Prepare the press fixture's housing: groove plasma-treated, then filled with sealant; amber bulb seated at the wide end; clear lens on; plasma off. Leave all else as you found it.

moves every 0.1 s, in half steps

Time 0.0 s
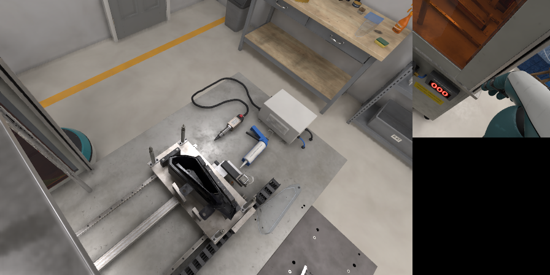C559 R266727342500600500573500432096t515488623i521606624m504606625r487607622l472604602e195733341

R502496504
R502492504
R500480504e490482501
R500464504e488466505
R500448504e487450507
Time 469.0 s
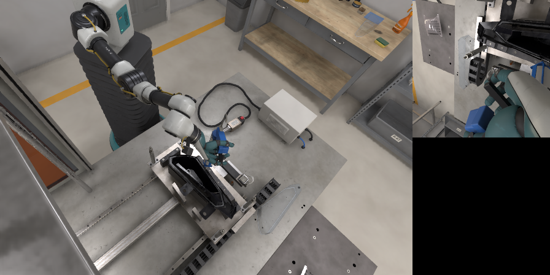C559 R538675343599509512496594467062t518522625i521612618m503586628r483576621l468588610e445669411

R495516510
R495514510502502502500
R495506508
hold
hold
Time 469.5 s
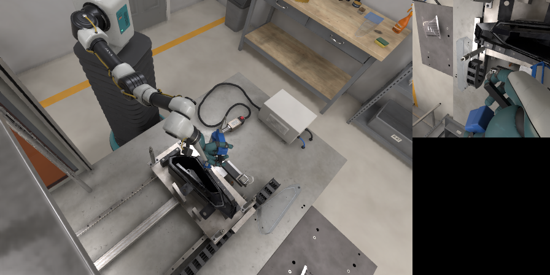C559 R538679344599509511495594467062t518522625i521612618m503586628r482576621l468588610e444673411

Ri500495503m501496498
Rt499517497i501490504m501487498
Rt499518497i502488504m500486498
Rt499519496i504494503m500487497
Ri503486502m500487496
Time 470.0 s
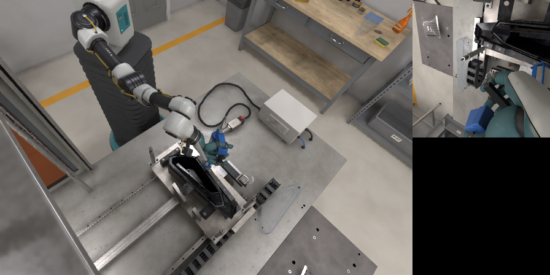C559 R538679344599509511495594467051t518522625i524600623m504576626r483575621l469587610e444673411

Ri501486502m500487496
Rt499519496i500486501m500487496
Ri499487500m500487496
Rt500519496i499487499m500487495
Ri499487499m500488495r502488498
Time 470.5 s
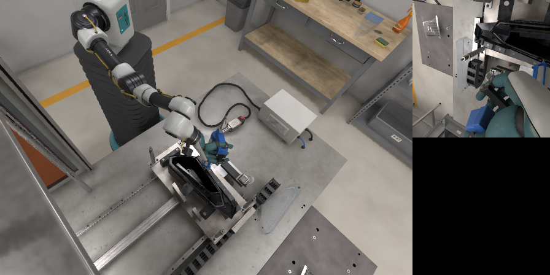C559 R538679344599509511495594467037t517522625i524581624m503568622r483572621l469586610e444673411

hold
hold
hold
Ri501512500m500507499
hold
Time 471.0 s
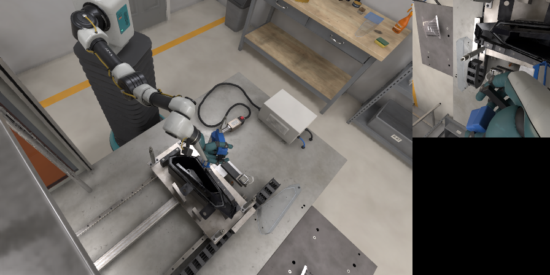C559 R538679344599509511495594467040t517523625i525586624m503571621r483573621l469586610e444673411

Ri501513499m501507498
Ri501513498m501507499r502486497
Ri501513498m501509500r503485497
Rt498517496i501513497m500511501
Ri501507499m499511501
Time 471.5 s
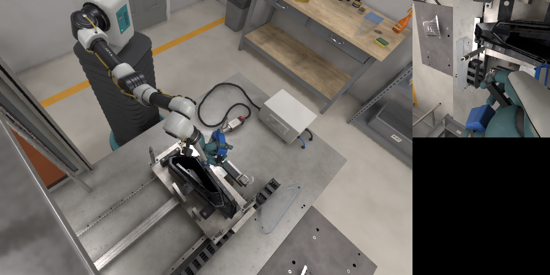C559 R538679344599509511495594467057t519524625i526607621m504585621r482575621l469587610e444673411

Rt497517496m499508500l503497501
hold
hold
R496492504502502500500
R496492500500502498500
R494492497498502496500
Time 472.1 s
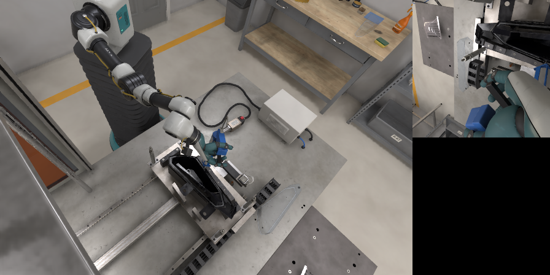C559 R538679344599509511495594466060t519525625i527608621m503591621r482575621l468589610e444673411

R494492497498502496500
hold
hold
hold
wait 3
R497492506
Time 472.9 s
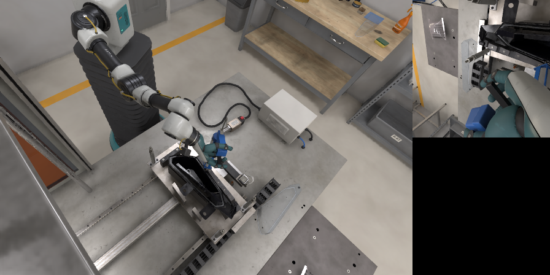C559 R538679342599506509497593464060t519524625i527608621m503591621r482575621l468589610e443675411

R497492506502500500500
hold
hold
hold
Ri495495503m501494503
Rt498518496i495487503m500494503
